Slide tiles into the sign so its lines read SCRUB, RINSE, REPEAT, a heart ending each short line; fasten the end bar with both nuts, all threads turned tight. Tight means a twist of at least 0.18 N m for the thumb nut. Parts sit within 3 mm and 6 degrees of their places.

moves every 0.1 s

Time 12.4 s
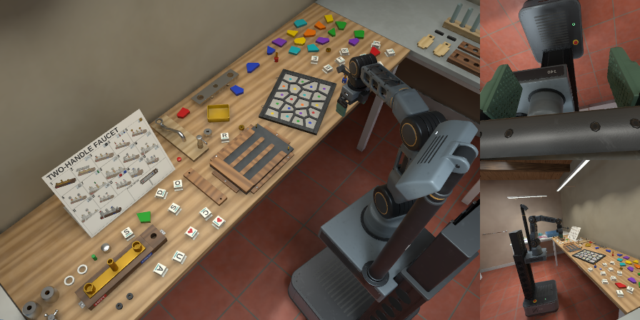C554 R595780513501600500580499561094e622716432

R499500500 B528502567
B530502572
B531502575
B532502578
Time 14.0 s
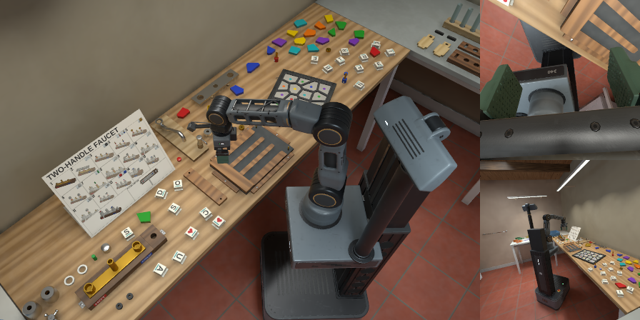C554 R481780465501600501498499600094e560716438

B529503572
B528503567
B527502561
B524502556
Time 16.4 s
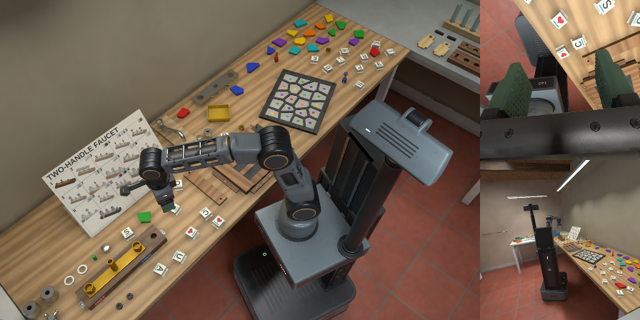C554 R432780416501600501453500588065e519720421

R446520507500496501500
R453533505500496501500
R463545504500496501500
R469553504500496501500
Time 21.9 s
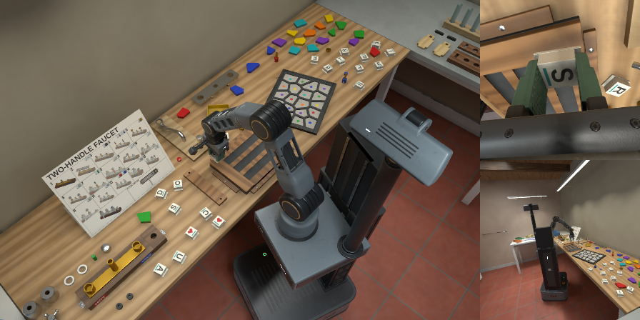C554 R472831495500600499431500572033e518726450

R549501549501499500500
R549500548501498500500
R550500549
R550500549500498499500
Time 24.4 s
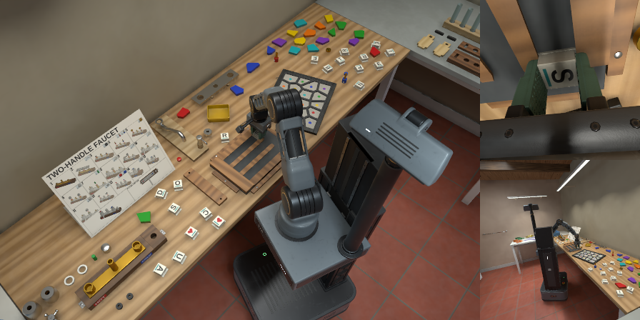C554 R515847535501600500427501568033e531738475

R492500492
hold
hold
hold
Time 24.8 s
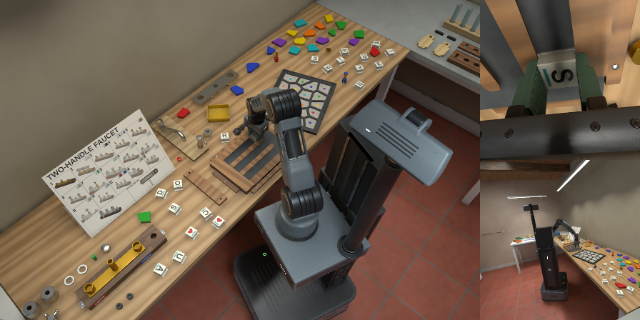C554 R512847532501600500427501568033e530737474

hold
hold
hold
hold
hold
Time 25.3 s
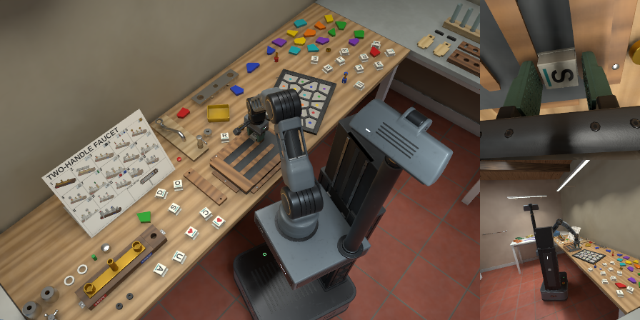C554 R512847532501600500427501568045e530737474

R500492499
R499483497
R493473487
R486468474
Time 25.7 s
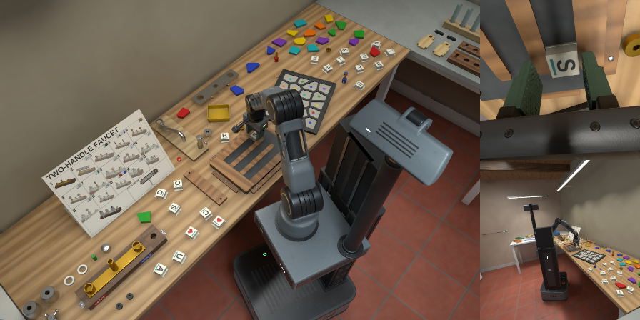C554 R510839529501600500427500568045e530733470

R478475459500501500500
R473488448
R470497443
R469500441499501500500
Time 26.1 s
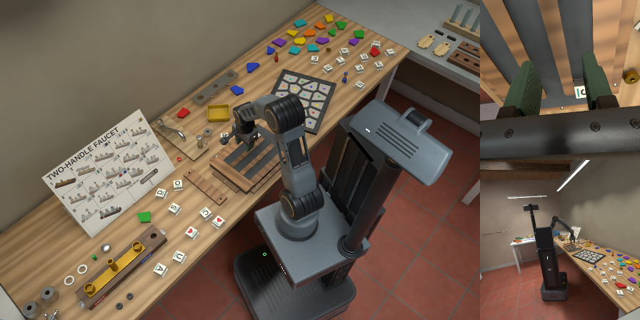C554 R498834507501600500428500569045e529725456

R469500441
R469500441
R469501441499501501500
R469501441
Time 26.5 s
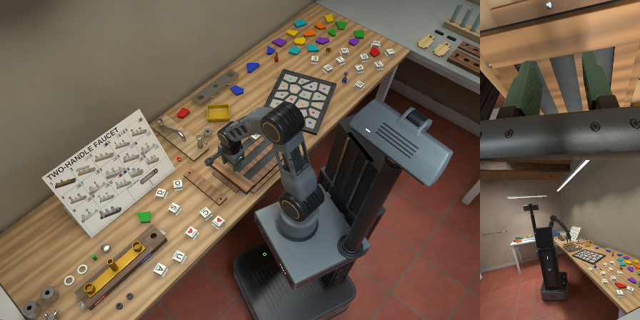C554 R487834485501600500429500570045e526721444

R469501441499501500500
R469500441500501500500
R468500441
R469501442499501501500
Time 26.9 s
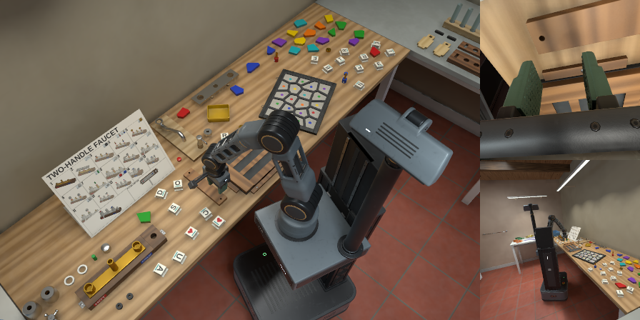C554 R471834458501600501430500571045e523720435

R470503445
R473505452
R481508466499501500500
R489511481
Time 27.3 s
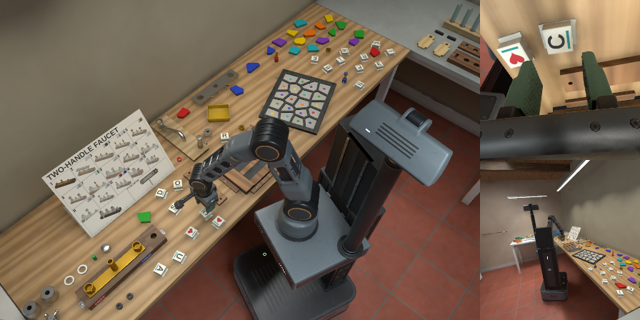C554 R462836440501600500431500572045e517721429

R495508492
R498503498
hold
hold
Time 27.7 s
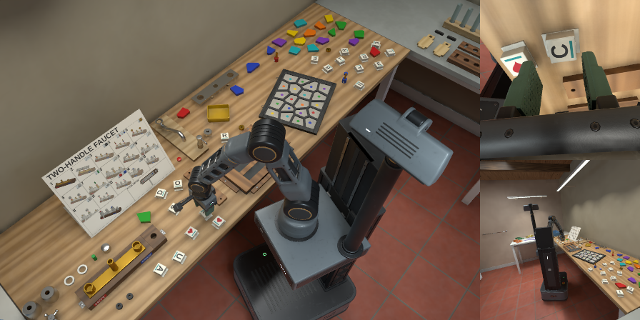C554 R461838439500600500431500572045e515722429

R498511500
R497521500500501500500
R497525500
R498523500500501501493
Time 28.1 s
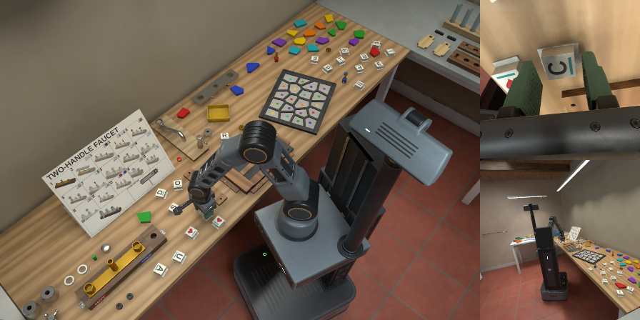C554 R460845439501600500431501573045e509725430

R499516500
R500508500
hold
hold
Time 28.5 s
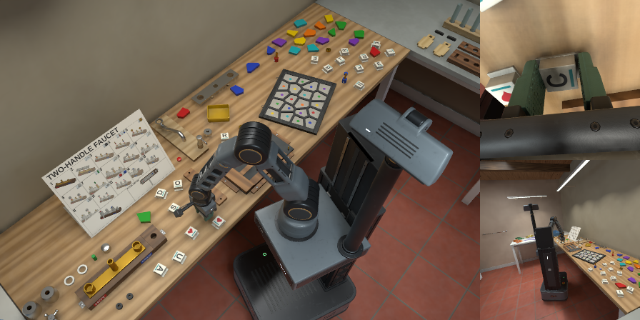C554 R460849439500600500432500573038e505728431

R500500500500500500484
hold
hold
hold
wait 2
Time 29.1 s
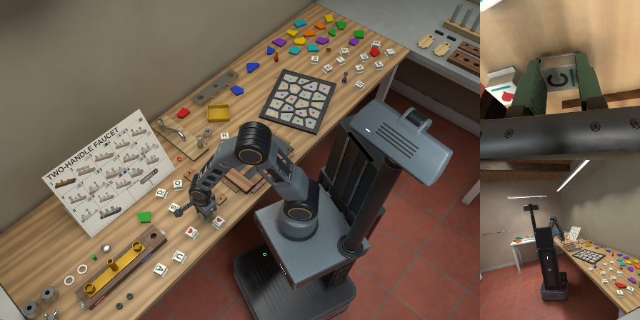C554 R460849439500600500432500573033e505727431

R500493500
R501484501500502500500
R504472507500511500500
R508465515500522499500
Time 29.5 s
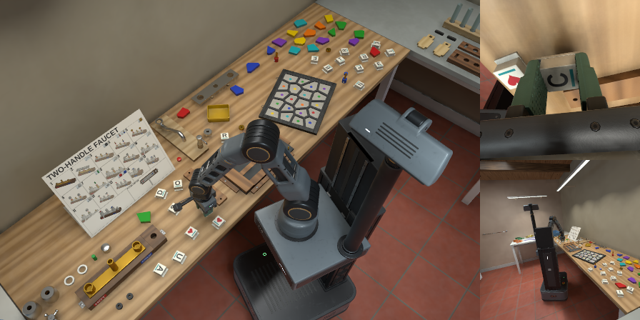C554 R461843440499600500437500577033e511724430

R515467526500531499500
R521475536500536500500
R524485543500538500500
R526493546500539499500
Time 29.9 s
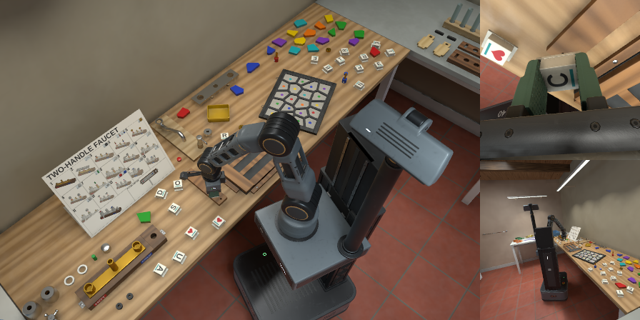C554 R469832454499600500481500598033e523720432

R526498547500539499500
R526500547501538500500
R527501547501538500500
R527501547500538499500
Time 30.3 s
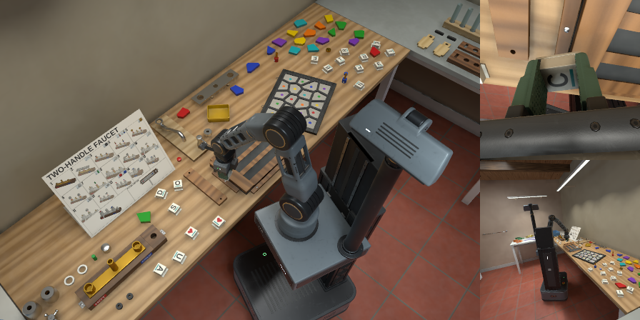C554 R480831474499600500537500593033e527719438

R526501548500539499500
R526500549500539499500
R527500548501539500500
R527501548501538500500
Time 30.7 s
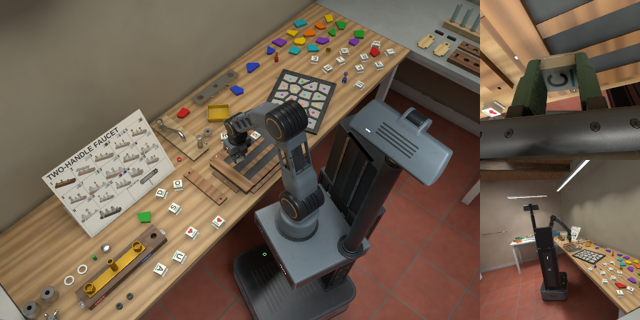C554 R494831496499600500585501552033e529721446

R526501548500538500500
R526501548500538499500
R526501548500539499500
R526501548500539500500
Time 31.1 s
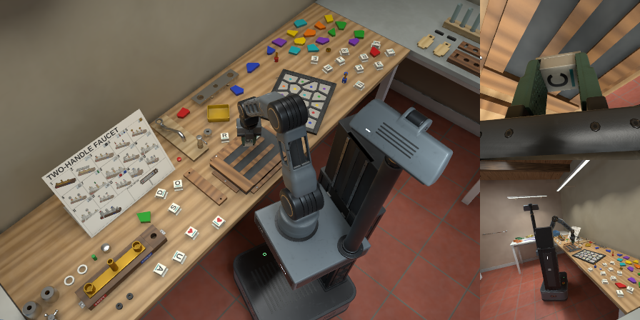C554 R504831514500600499600500506033e531724456

R526502548501538500500
R526505547501538499500
R523513541500536499500
R518521534500532500500
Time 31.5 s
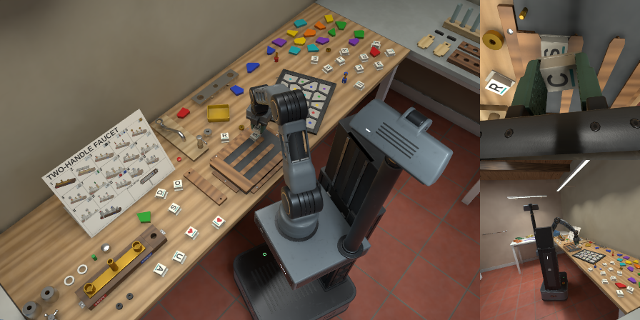C554 R516835534500600499585499447033e533731468

R512521523501523500500
R507515512501514500500
R502508504500507500500
hold
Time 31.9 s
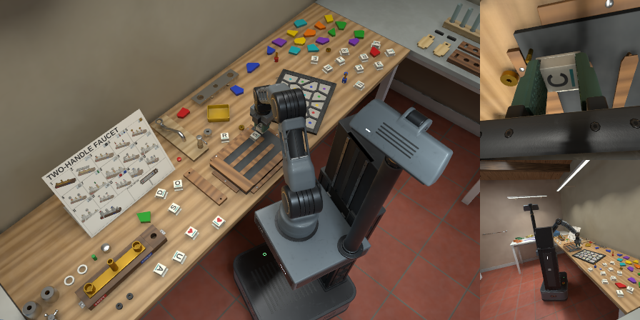C554 R519840539500600500573500432033e534736474

hold
R500500500
R500501501
R502509503
R504517504
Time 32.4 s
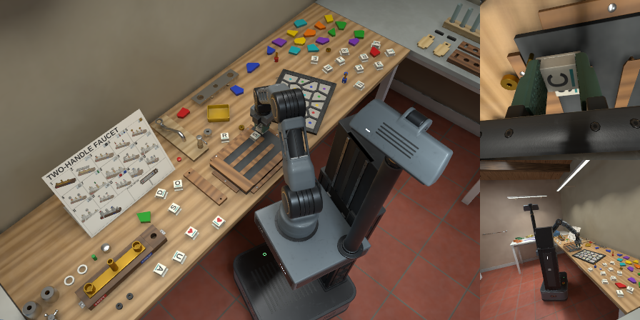C554 R519843540500600500573500432033e534737476

R503518502501500499500
R500513500
R497506497
R495502495
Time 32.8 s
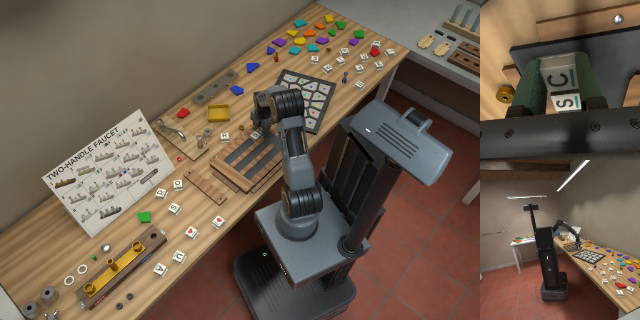C554 R519847540501600501573500432033e533739478

R491501489
R486501483
R485500482
R487500485499500500512
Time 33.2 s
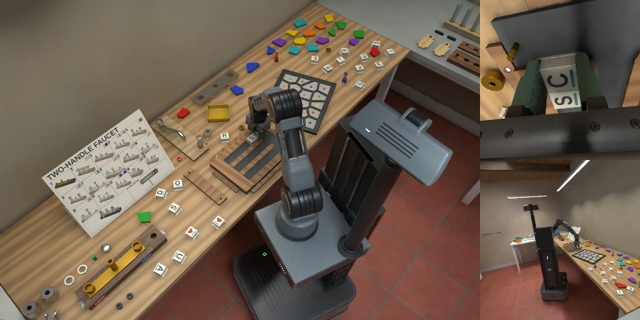C554 R514847533501600501573500432033e531737475

R492500492
hold
hold
hold
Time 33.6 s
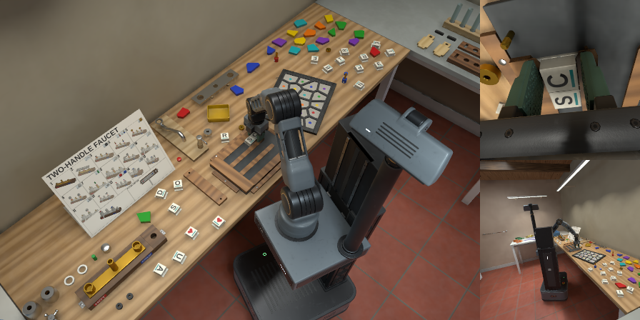C554 R512847532501600500573499432042e530737474

hold
hold
hold
R500493500
R498485500500501500500
